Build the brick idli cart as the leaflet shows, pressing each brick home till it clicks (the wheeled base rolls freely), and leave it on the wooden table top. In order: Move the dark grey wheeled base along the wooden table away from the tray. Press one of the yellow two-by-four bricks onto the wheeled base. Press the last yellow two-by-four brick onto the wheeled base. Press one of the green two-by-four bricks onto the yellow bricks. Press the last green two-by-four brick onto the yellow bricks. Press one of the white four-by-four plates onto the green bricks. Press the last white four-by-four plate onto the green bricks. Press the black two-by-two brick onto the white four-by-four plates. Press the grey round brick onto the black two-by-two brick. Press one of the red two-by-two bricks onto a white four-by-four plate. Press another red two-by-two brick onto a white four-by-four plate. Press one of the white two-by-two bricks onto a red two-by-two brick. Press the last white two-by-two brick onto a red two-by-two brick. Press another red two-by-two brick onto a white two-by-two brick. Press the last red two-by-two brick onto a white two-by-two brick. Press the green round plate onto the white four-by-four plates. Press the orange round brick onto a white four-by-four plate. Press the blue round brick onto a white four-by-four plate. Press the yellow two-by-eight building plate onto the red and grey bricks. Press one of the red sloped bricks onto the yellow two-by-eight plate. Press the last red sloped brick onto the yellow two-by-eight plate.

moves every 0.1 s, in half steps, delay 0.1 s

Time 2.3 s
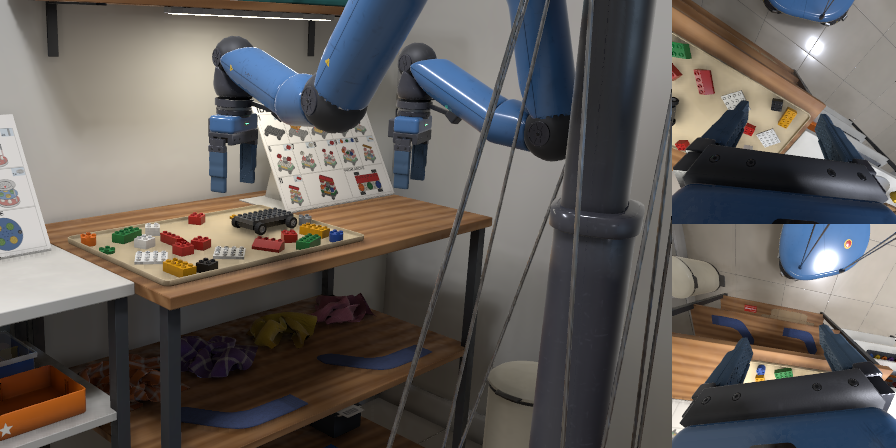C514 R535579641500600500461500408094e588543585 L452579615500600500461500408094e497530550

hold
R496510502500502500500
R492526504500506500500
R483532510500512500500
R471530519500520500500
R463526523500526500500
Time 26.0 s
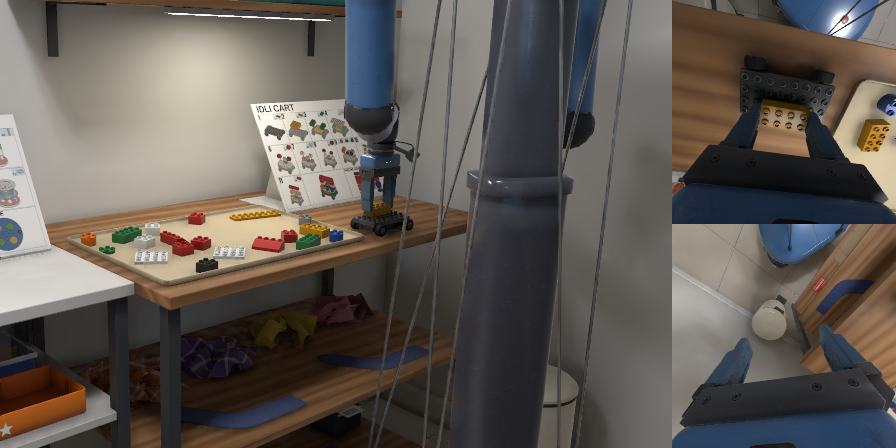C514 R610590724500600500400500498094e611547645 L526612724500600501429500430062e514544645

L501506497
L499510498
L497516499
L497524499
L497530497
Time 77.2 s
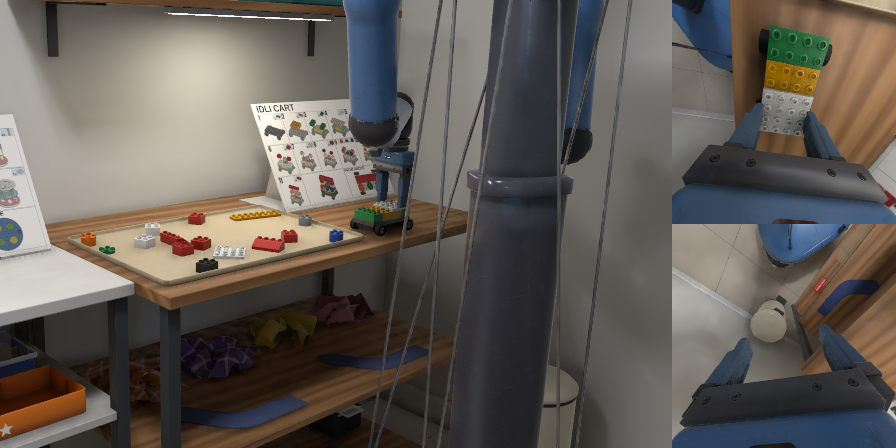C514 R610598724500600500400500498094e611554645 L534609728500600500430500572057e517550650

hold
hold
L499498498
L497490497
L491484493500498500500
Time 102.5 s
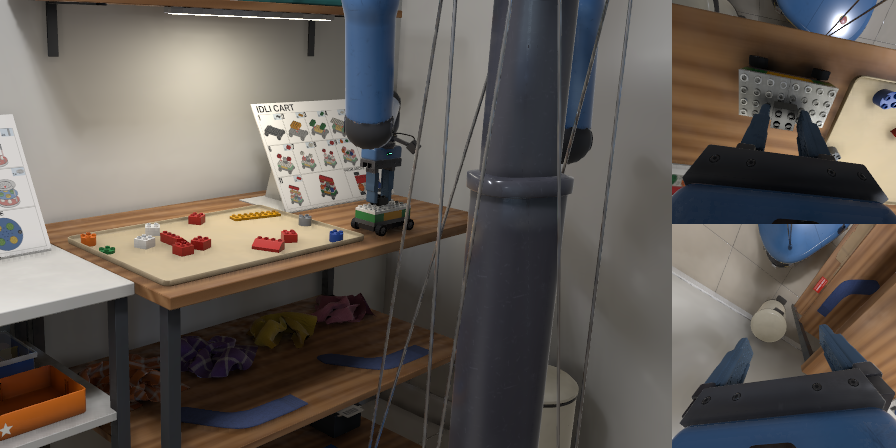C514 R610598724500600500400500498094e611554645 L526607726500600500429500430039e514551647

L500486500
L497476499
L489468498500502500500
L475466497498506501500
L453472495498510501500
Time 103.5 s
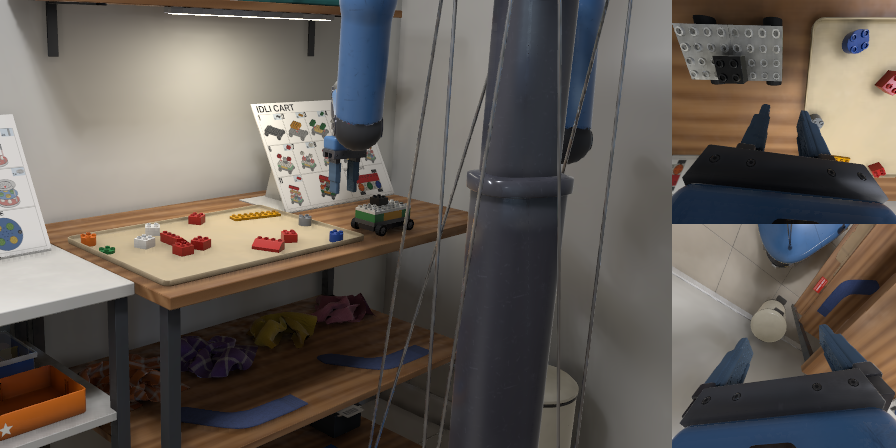C514 R610598724500600500400500498094e611554645 L501603724500600500417500445039e509552645

L414550493501520502500
L436540495501514502500
L458526497501508502500
L476512499501506502500
L491504499
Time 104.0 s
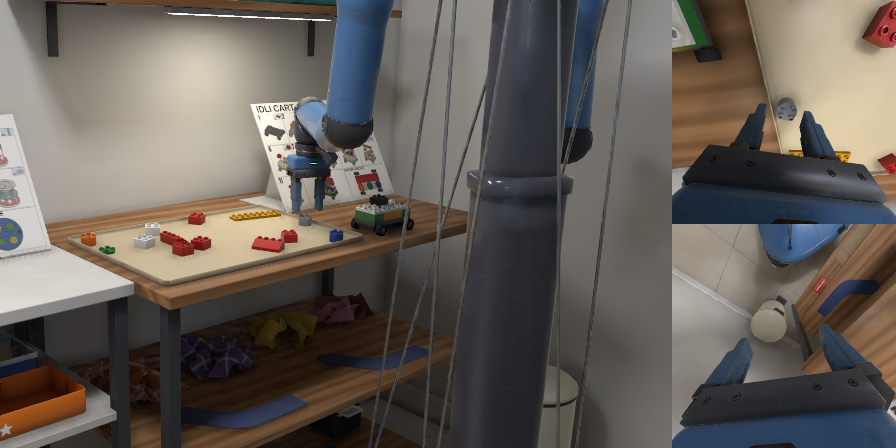C514 R610598724500600500400500499094e611554645 L483614722500600500410500457048e504551645

L497502499
L500500500
hold
hold
L500508500
L501518497
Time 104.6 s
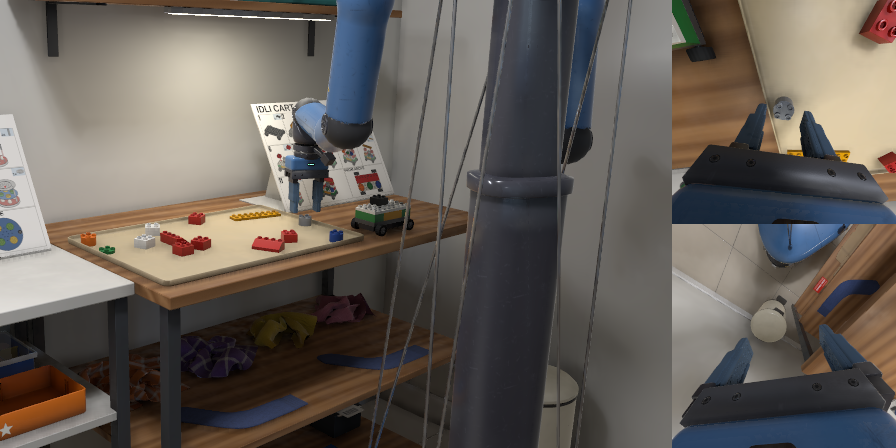C514 R610598724500600500400500498094e611554645 L482615722499600500409499458048e503551645

L501522497
L501522497
L500514500
L500508500500498500460
L500502500500498500460
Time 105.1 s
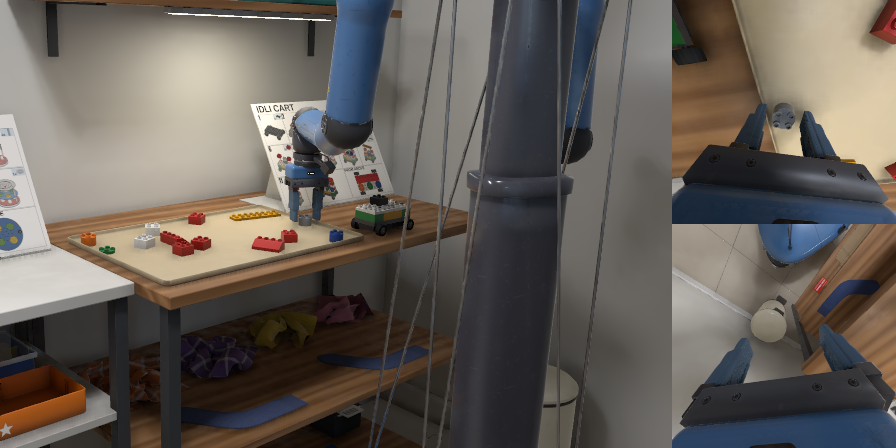C514 R610598724500600500400500498094e611554645 L482620722499600500409499458048e503551645

L500500500500500500460
hold
L500500500500500500460
L500500500500500500469
L500498500
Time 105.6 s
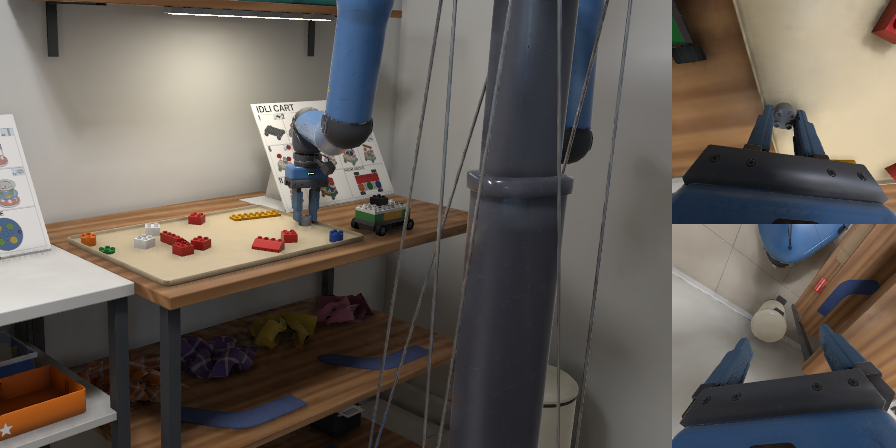C514 R610598724500600500400500498094e611554645 L482620722499600500410499457030e503551645

L500492500
L502484499
L506478500
L515474500500496500500
L533464502500492500500
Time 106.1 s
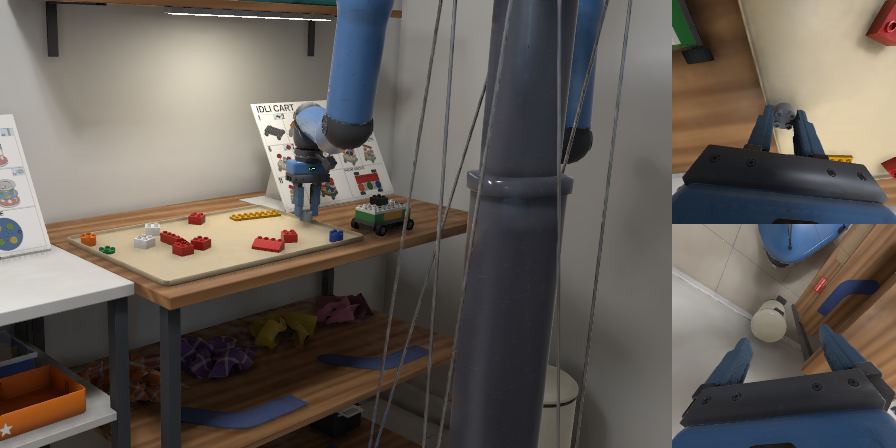C514 R610598724500600500400500499094e611554645 L483616722499600500410499457030e504551645

L551454504499488498500
L571446506499484498500
L589444508500482500500
L602446509500478500500
L607454510499476498500
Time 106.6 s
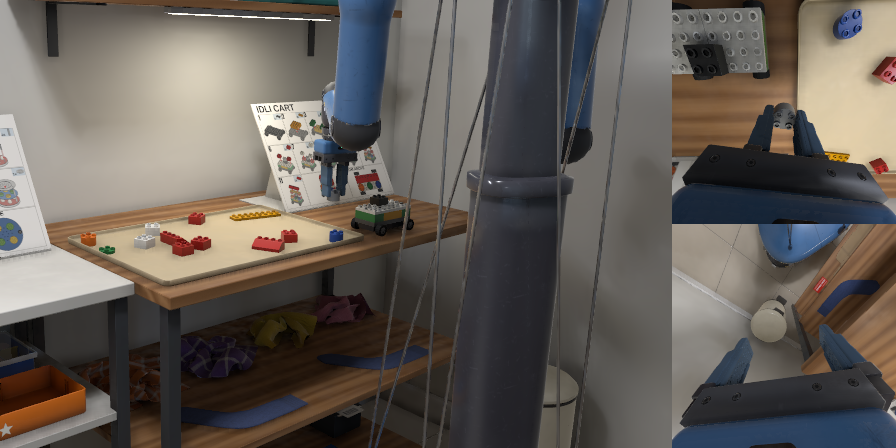C514 R610598724500600500400500499094e611554645 L501603724499600500417499445030e508552644

L598470509499480498500
L582484507500482500500
L560496506500486500500
L543506505499490498500
L524510501
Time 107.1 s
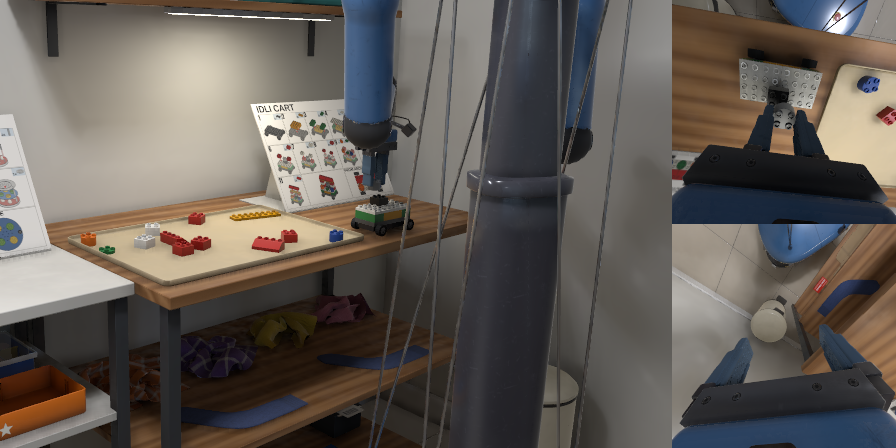C514 R610598724500600500400500498094e611554645 L524597725499600500427499431030e513551647

L511508500
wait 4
L500500500
hold
hold
L501504502500498500500
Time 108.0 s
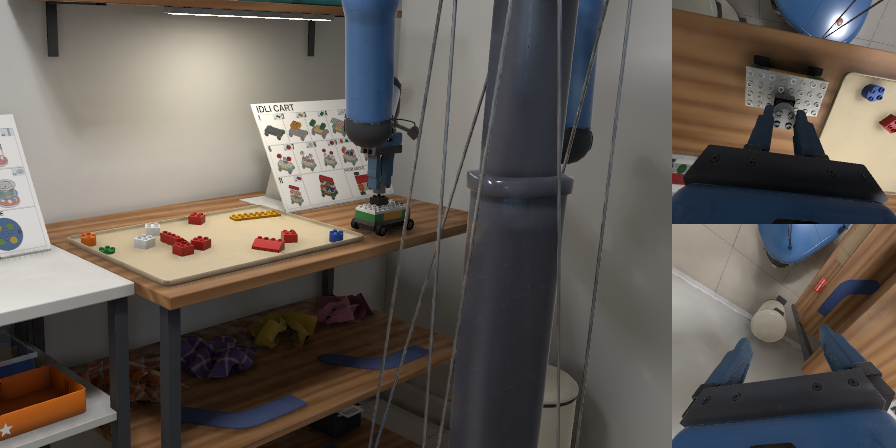C514 R610598724500600500400500499094e611554645 L526599726500600500428500430030e514551647

L501508502500496500500
L501508502
L500506500
L500504500
L500506500
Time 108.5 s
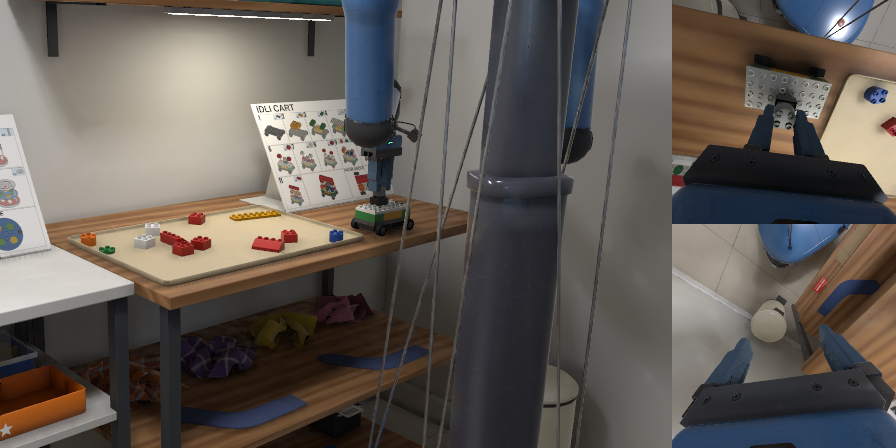C514 R610598724500600500400500499094e611554645 L526600726500600500429500429030e514551648

L502504499
L501504497
L502504495
hold
L503506497
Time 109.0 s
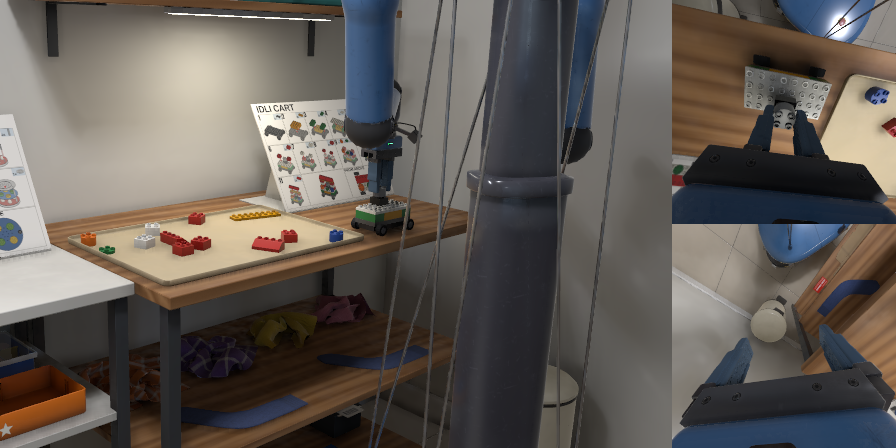C514 R610598724500600500400500498094e611554645 L526601726499600500430500429030e514551647

L501510497
L501514497
L499518498
L499522498
L499524496
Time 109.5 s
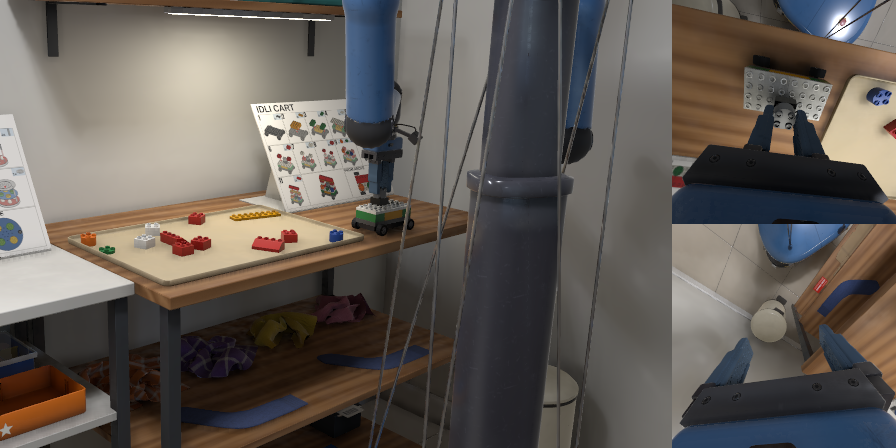C514 R610598723500600500400500499094e611554645 L527602726500600500429500429030e514551648

hold
L499526496
hold
hold
L496524495
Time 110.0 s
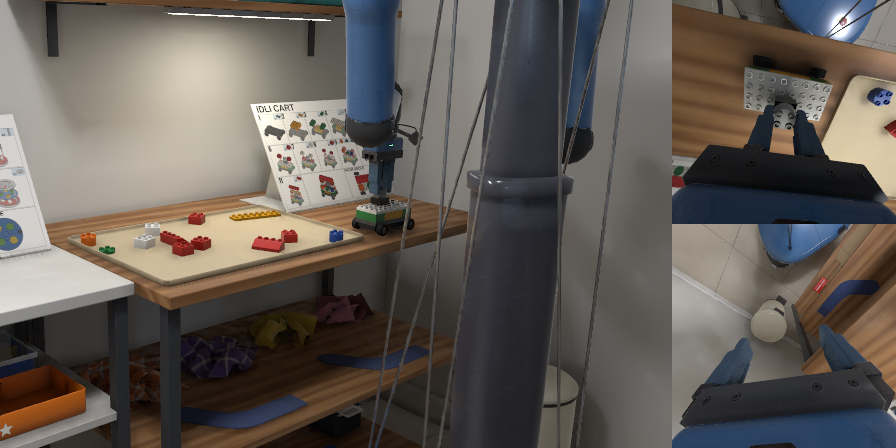C514 R610598723500600500400500499094e611554645 L527602726500600501429500429030e514551648

L496522495
L496514495
L498504494498500501510
L499502496498500501509
hold
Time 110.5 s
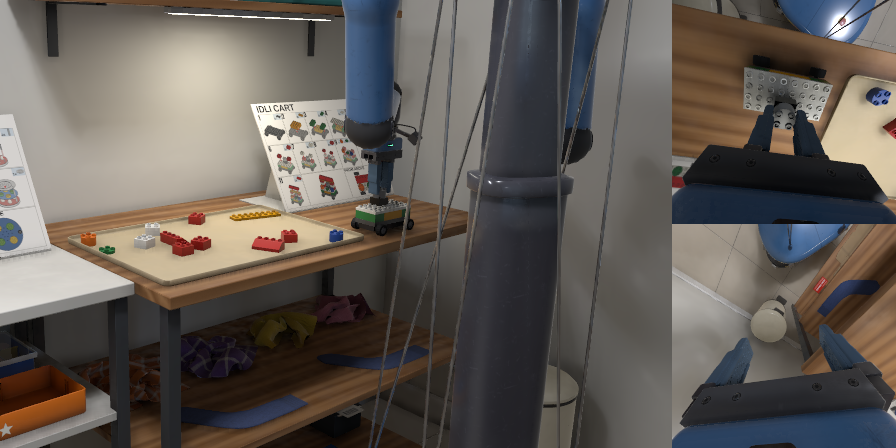C514 R610598724500600500400500498094e611554645 L526602726500600500430500429030e514551647

hold
hold
hold
L500498500
L501488502
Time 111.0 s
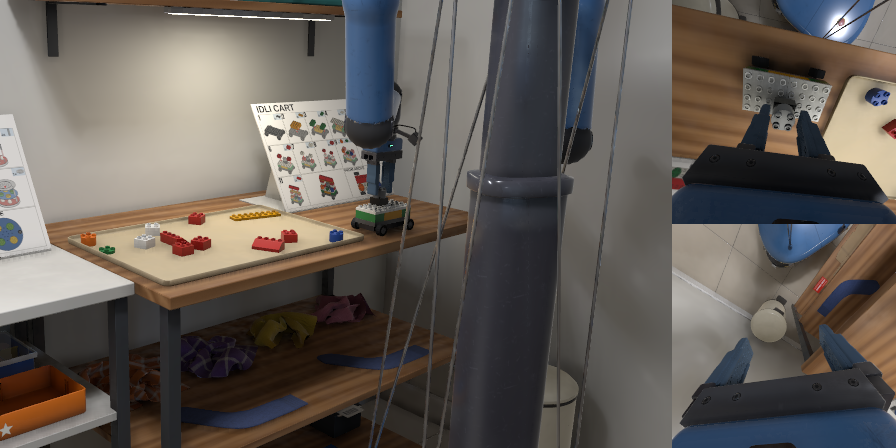C514 R610598724500600500400500499094e611554645 L526602726499600500429499429039e514551647

L498480501
L493474494500502500500
L486474486500504500500
L471476475500508500500
L453480463500514500509
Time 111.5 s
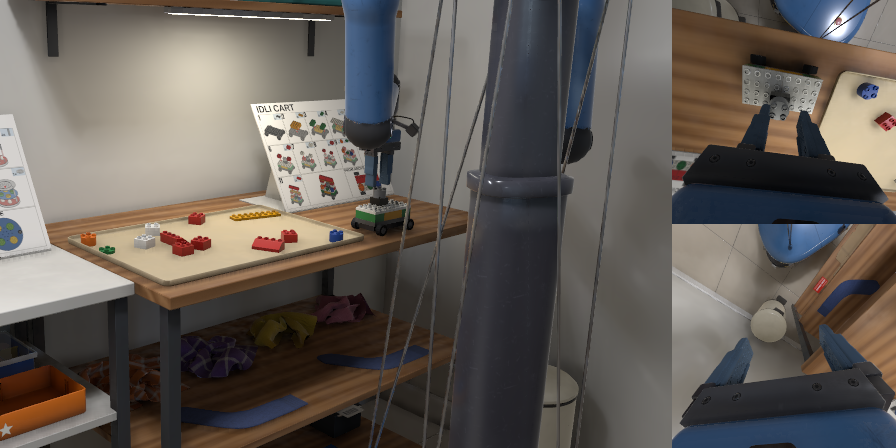C514 R610598724500600500400500499094e611554645 L524596724499600500428500431039e514551646

L435494448500518500500
L422510438500522500500
L414528428500524500500
L408540424498526501500
L405550421498528501500
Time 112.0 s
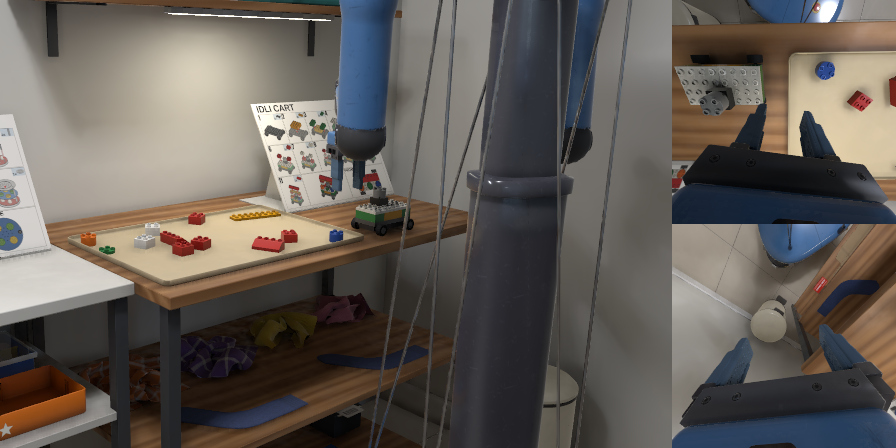C514 R610598724500600500400500498094e611554645 L504598708500600500416500446048e510554631

L405556423500528500500
L412554429501524502500
L422546438499522503500
L438534451499518503500
L454524464501514502500
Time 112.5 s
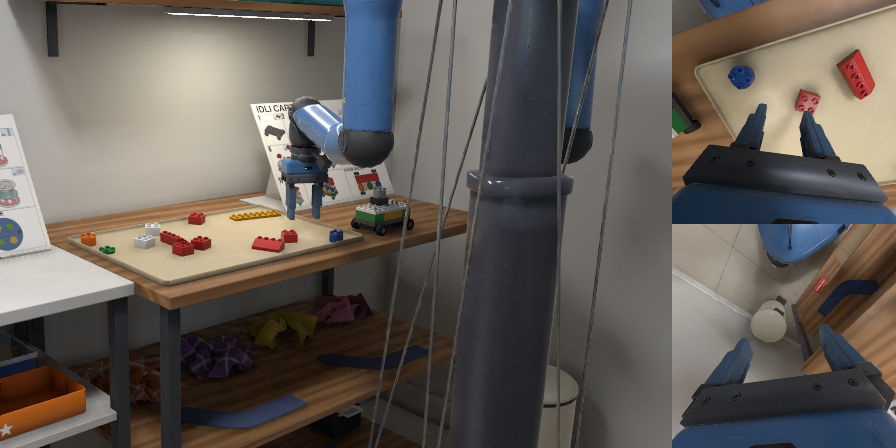C514 R610598724500600500400500499094e611554645 L480612689500600500406500467048e512555616

L472514477500508500500
L484506487500504500500
L491502495
L497500499
hold
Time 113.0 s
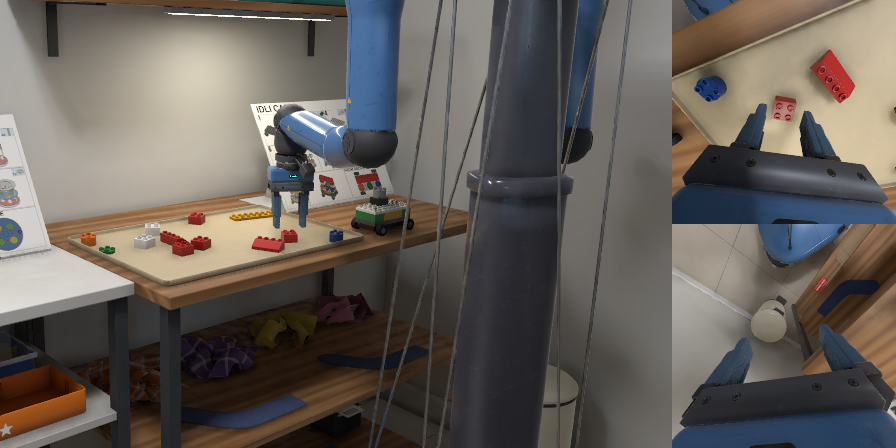C514 R610598724500600500400500499094e611554645 L474614684500600500404500473048e514555614

hold
hold
L500510500
L500522500
L500526500
L500524500
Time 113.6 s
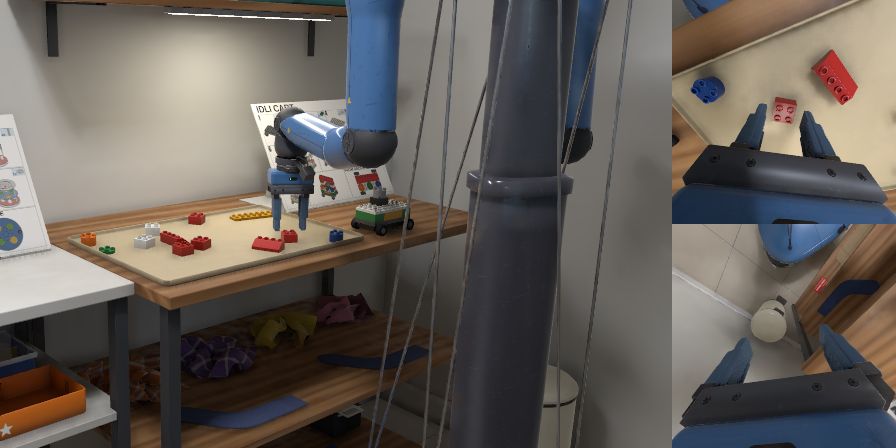C514 R610598724500600500400500498094e611554645 L475617684500600500404500473048e514555614

L500518500
L500510500500502500460
L500504500500502500460
L500500500500500500460
hold
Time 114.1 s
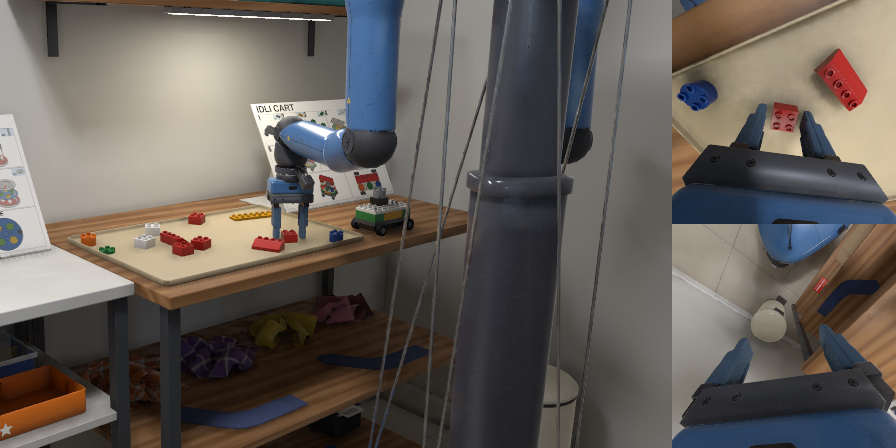C514 R610598724500600500400500499094e611554645 L475621684500600500404500473048e513555615

hold
L500500500500500500468
hold
L503494503500502500500
L507486508500506500500
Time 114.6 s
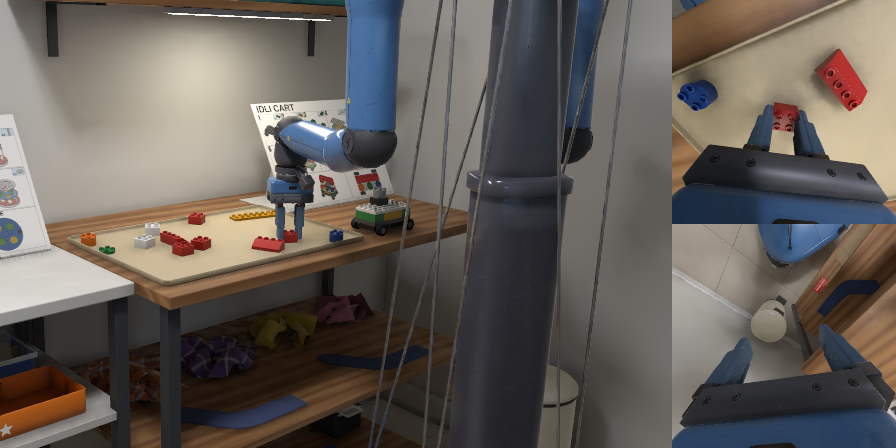C514 R610598724500600500400500498094e611554645 L475621684500600500404500473030e513555615

L519478516501514502500
L536472527500526500500
L552462540500538500500
L565454550500546500500
L577452560499554498500
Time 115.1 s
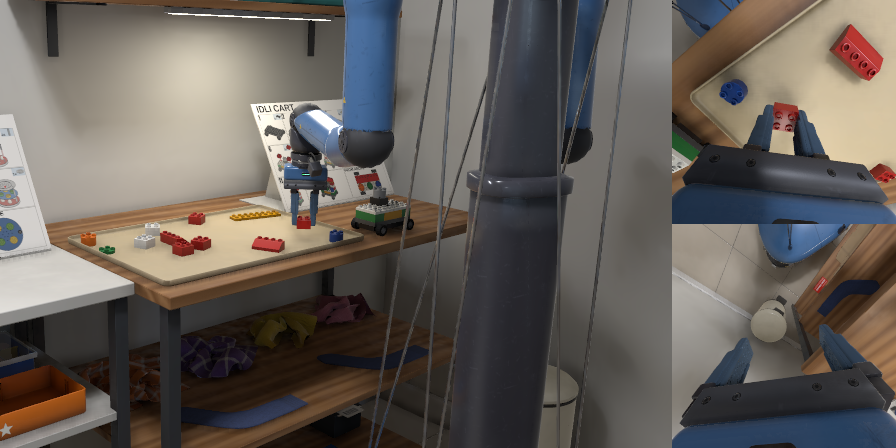C514 R610598724500600500400500499094e611554645 L484613692499600500400499497030e512555616

L586454567499562498500
L590460570499564498500
L589470568499562498500
L580484561499556498500
L565496550499548498500
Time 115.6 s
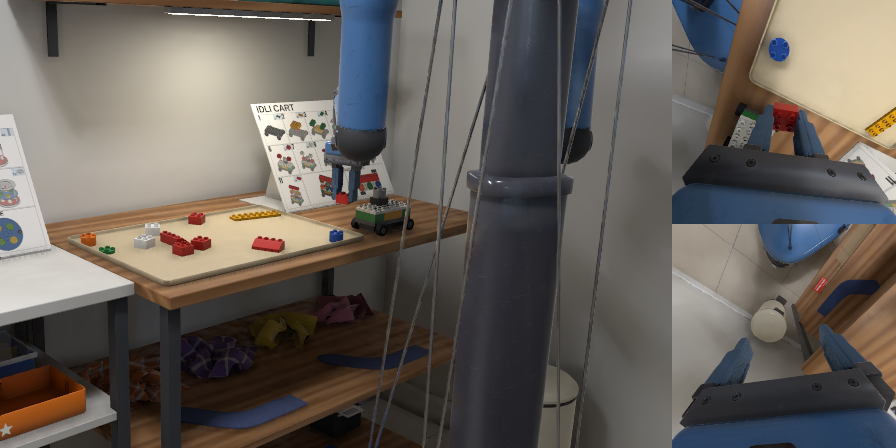C514 R610598724500600500400500499094e611554645 L507603710499600500414500551030e510555629

L547504537502536499500
L534508526502524499500
L518510514500514500500
L507508506
L503504501
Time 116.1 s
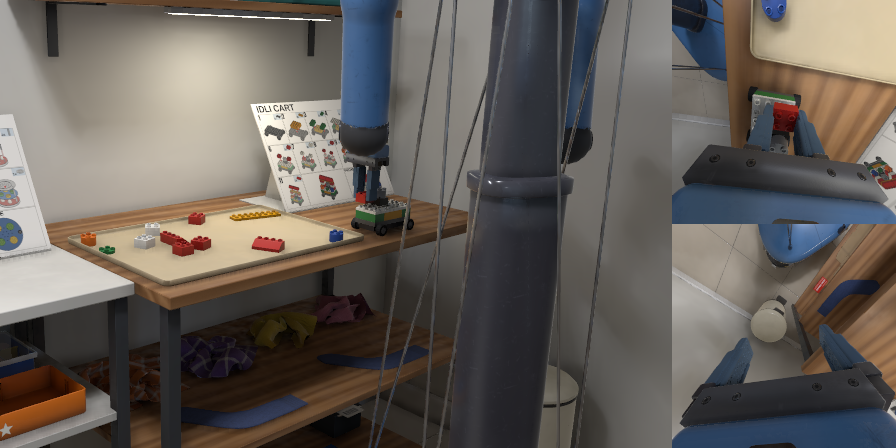C514 R610598724500600500400500498094e611554645 L517604717499600500430500571030e511553638

hold
hold
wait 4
L500506500
L500512500
L500510500
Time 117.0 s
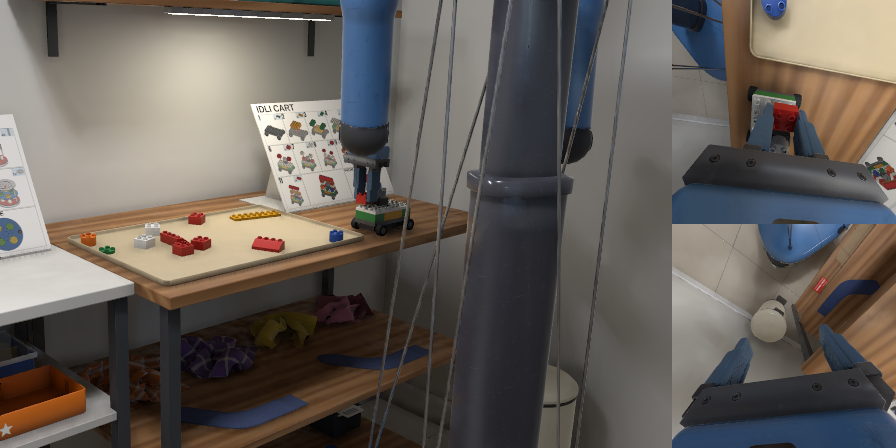C514 R610598724500600500400500499094e611554645 L518605717499600500430500571030e512553638

L500506500
L500504500
L501502497
L503502497
hold
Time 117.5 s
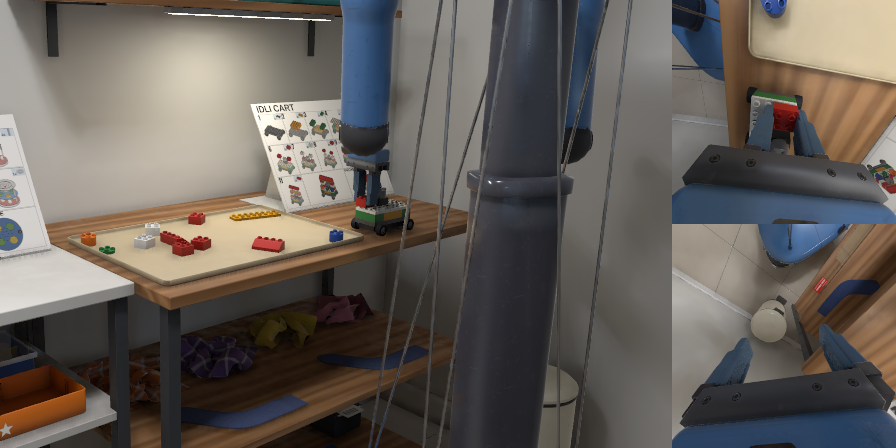C514 R610598724500600500400500498094e611554645 L518607717499600500430500571030e512553638

L501506497
L499508498
L499514498
L500518500
L499522498
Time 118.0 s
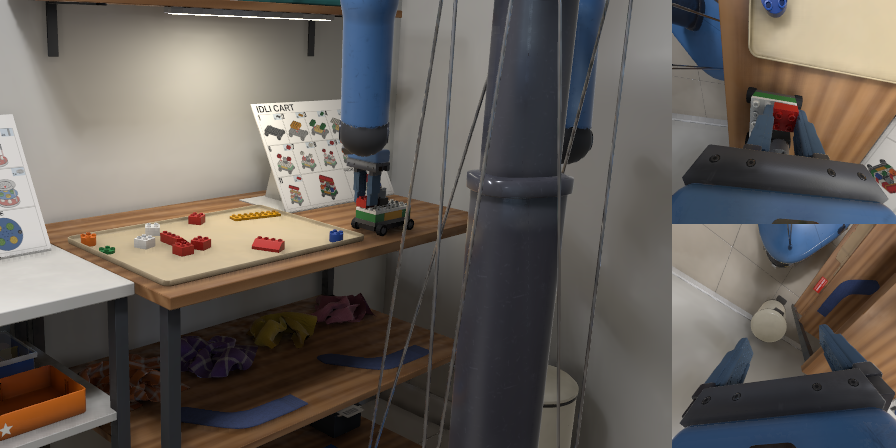C514 R610598723500600500400500499094e611554645 L518607717499600500430499571030e512553638

L497524499
L497524497
hold
hold
L497514497
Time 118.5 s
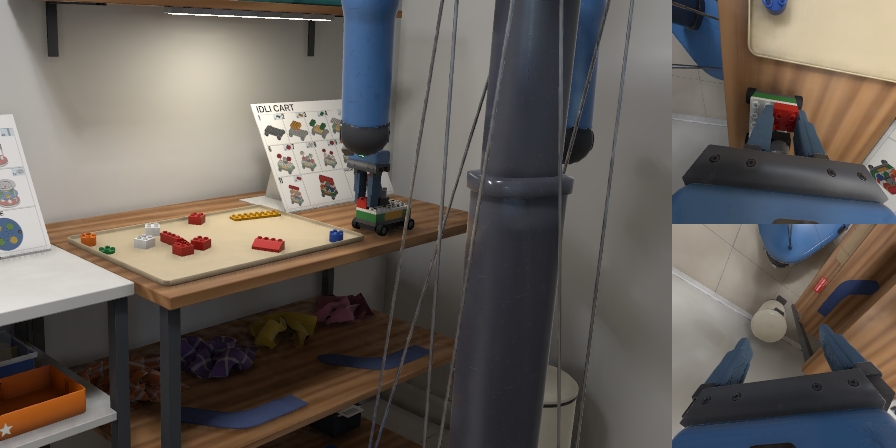C514 R610598723500600500400500499094e611554645 L518608718500600500430500571030e512553639

L497504497500500500510
L497502497500500500509
hold
hold
L500500500
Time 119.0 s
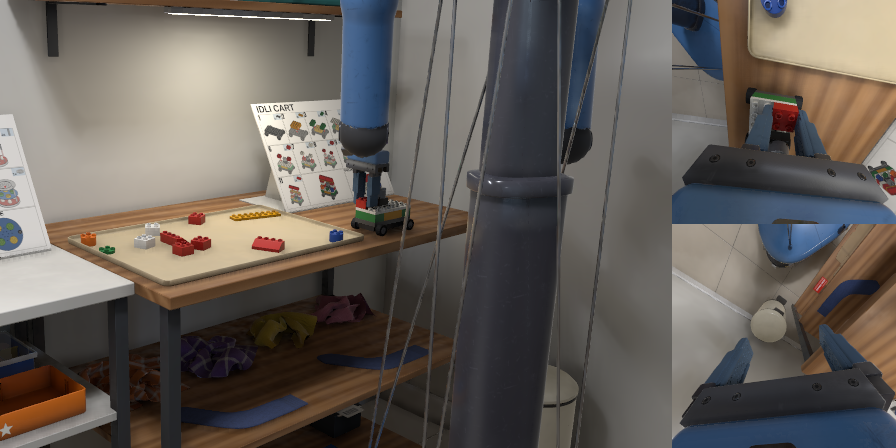C514 R610598724500600500400500498094e611554645 L518608717499600500430500571040e511553638

hold
hold
hold
L500496500
L500488500
L498478501
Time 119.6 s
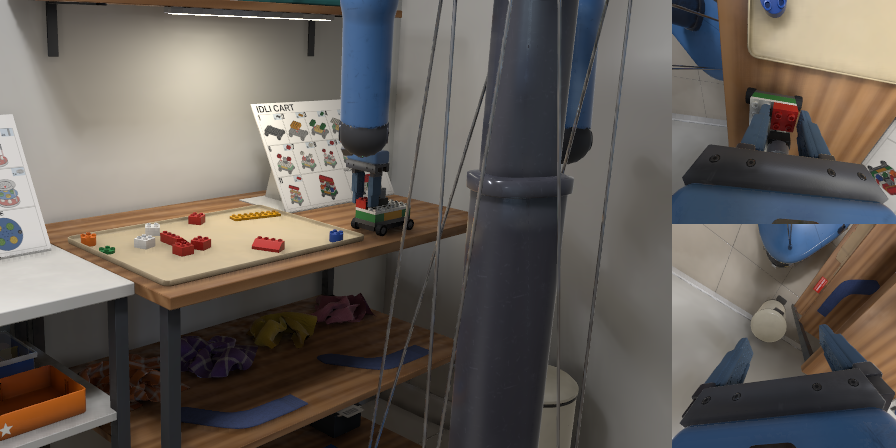C514 R610598724500600500400500499094e611554645 L518607717499600500430500571039e511553638

L489468500500498500500
L476462499500496500500
L456462498500492500500
L435466498499490498500
L411478498499486498500
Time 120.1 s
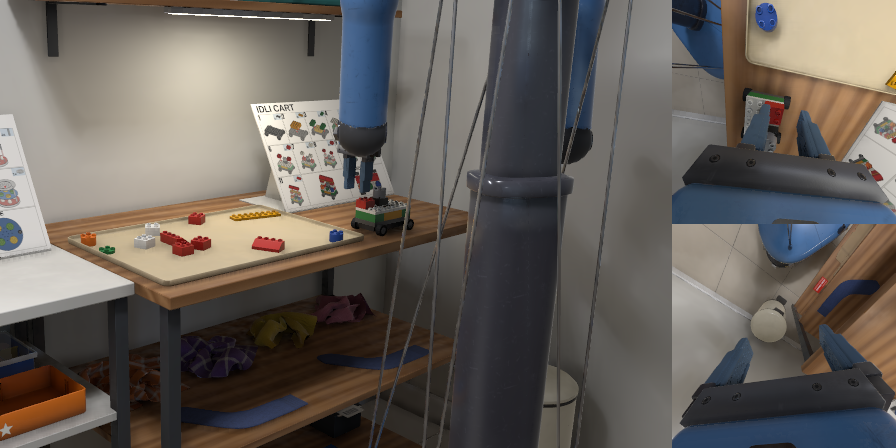C514 R610598724500600500400500499094e611554645 L510598717500600500427500568039e511553638

L394488498498482501509
L381502497499480503500
L372514496501478502500
L370524497501478502500
L370532497500478500500
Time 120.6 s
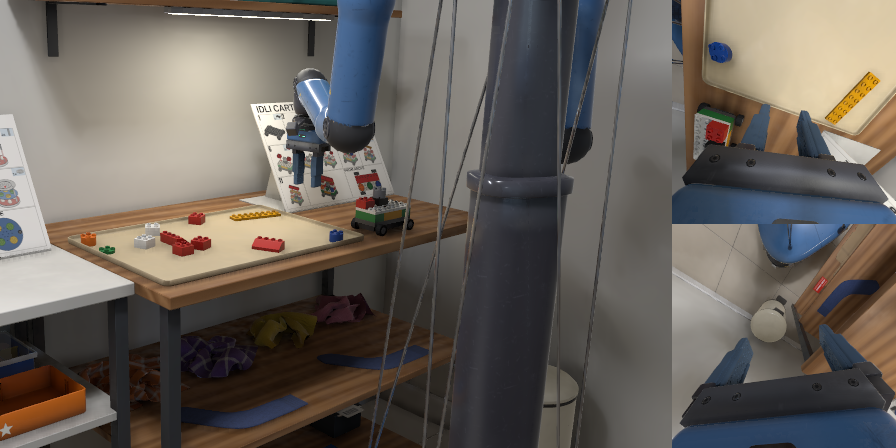C514 R610598724500600500400500498094e611554645 L479598717500600500416500554045e504552641

L370540497500478500500
L367544496501478502500
L368542498501478502500
L373540498499478503500
L381532497499480503500
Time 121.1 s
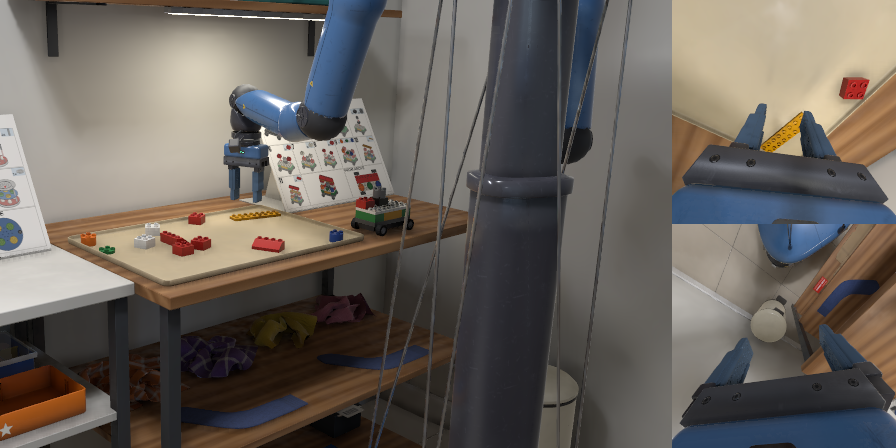C514 R610598724500600500400500499094e611554645 L443609716501600500406501535048e491548649

L393524497501482502500
L416516499501484502500
L437510499501488502500
L460504501501494502500
L478500500501496502500
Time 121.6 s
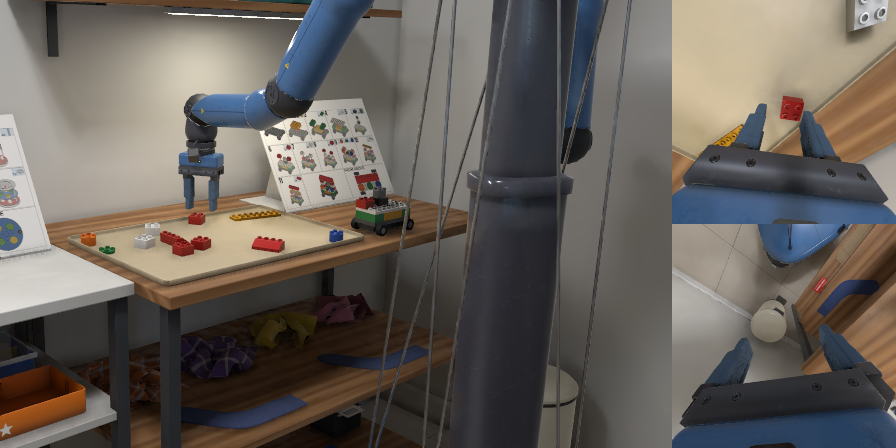C514 R610598724500600500400500498094e611554645 L420614715501600500402501521048e474539658

L492500501
L498500501
hold
hold
hold
L502510499
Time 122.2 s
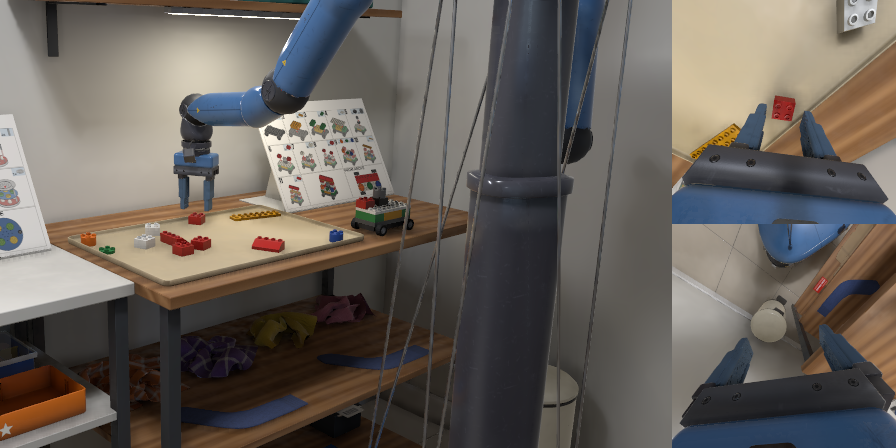C514 R610598724500600500400500498094e611554645 L418614715500600500402500520048e472537659

L503518501
L501520502
L500520500
L500516500
L500508500500498500460
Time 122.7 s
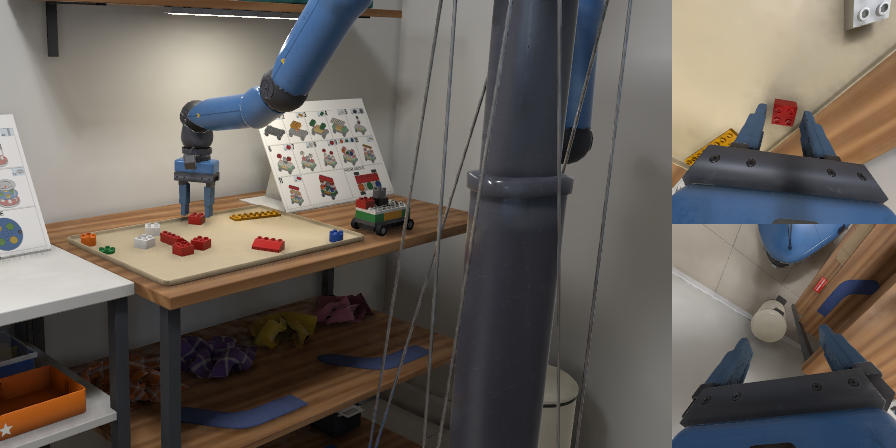C514 R610598724500600500400500499094e611554645 L418618715500600500402500520048e471536661

L500502500500498500460
L500500500500500500460
hold
L500500500500500500463
hold
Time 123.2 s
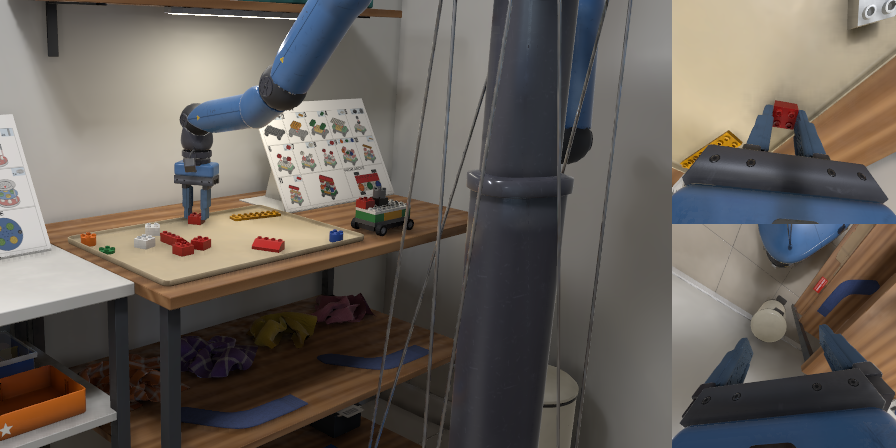C514 R610598724500600500400500499094e611554645 L418620715500600500402500519031e471535661

L500498500
L504490500
L511482502500502500500
L529478504500506500500
L550474506500508500500
